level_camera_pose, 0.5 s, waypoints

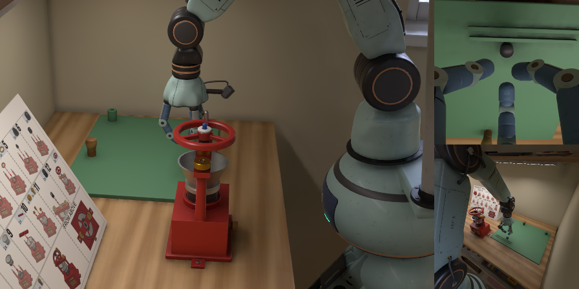R -44 605 1266, 1 100 0, -52 1 -85, 20, tips 0 -23 144, 13 7 143, -13 8 143. Base. Camera 692, 2 44 90, 100 -4 0
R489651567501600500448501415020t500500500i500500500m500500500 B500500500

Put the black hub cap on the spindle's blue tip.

R489655567501600500448500415030t500500502i507504503m494504503
